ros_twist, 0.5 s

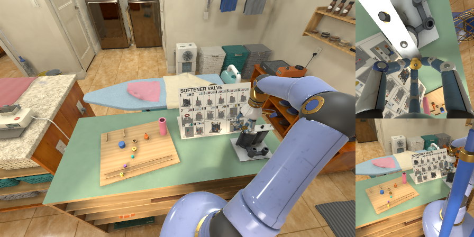R 481 -259 162, -2 1 -100, -50 86 1, 22, tips 0 -19 144, 20 12 146, -13 6 145. Base. Camera 20 140 750, 69 -9 -72, -13 -99 0

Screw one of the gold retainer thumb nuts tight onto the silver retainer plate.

twist: {linear: {x: 0.001, y: 0.000, z: 0.000}, angular: {x: 0.00, y: -0.02, z: 0.67}}
gripper: {position: 0.019}
thumb: {thumb_x: 0.000, thumb_y: -0.002, thumb_z: 0.002}
index: {index_x: -0.002, index_y: 0.000, index_z: -0.001}
middle: {middle_x: -0.003, middle_y: 0.003, middle_z: 0.002}
cmd_vel: {linear: {x: 0.000, y: 0.000}, angular: {z: 0.000}}
